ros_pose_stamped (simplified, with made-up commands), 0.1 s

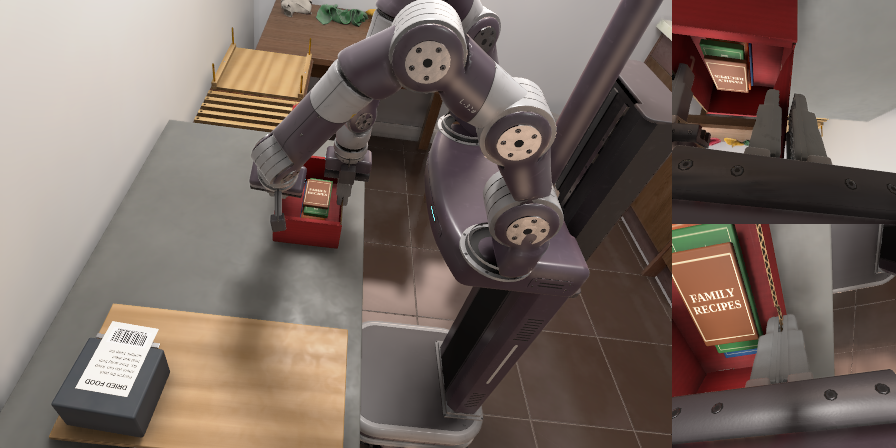R 326 -41 949, -1 0 -100, -100 0 1, 2. L 461 38 1020, 6 -59 -81, 100 -1 8, 12. Base. Camera 378 731 1636, -4 -71 -71, -99 -5 11
right_pose: {position: {x: 0.3256, y: -0.0412, z: 0.9490}, orientation: {x: 0.707, y: -0.707, z: -0.001, w: 0.004}}
right_gripper: {position: 0.0022}
left_pose: {position: {x: 0.4611, y: 0.0381, z: 1.0200}, orientation: {x: 0.684, y: 0.660, z: -0.194, w: 0.243}}
left_gripper: {position: 0.0123}
base: {forward: 0.0000, left: 0.0000, turn_left: 0.000}

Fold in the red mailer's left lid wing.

right_pose: {position: {x: 0.3260, y: -0.0407, z: 0.9465}, orientation: {x: 0.708, y: -0.707, z: 0.000, w: 0.004}}
right_gripper: {position: 0.0000}
left_pose: {position: {x: 0.4614, y: 0.0390, z: 1.0192}, orientation: {x: 0.681, y: 0.663, z: -0.192, w: 0.243}}
left_gripper: {position: 0.0063}
base: {forward: 0.0000, left: -0.0001, turn_left: 0.000}
